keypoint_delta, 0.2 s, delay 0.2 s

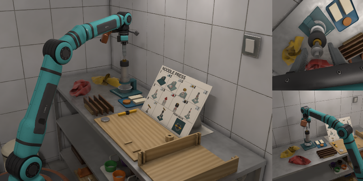R -79 480 1891, 0 100 0, 9 0 -100, 52. Camera 767, 0 37 93, 100 0 0

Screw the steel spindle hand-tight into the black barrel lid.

R500501501491499461508499539
